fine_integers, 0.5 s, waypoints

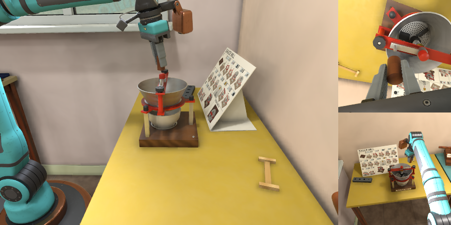R 382 -480 294, 18 -10 -98, 47 88 0, 23. Base. Camera -187 -900 455, 74 51 -43, 56 -83 -2
38203,-48007,29395,7107,28544,-805,2331,0,0,0

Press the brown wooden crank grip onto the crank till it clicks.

38105,-47697,28951,7108,28546,-783,56,2,-5,4
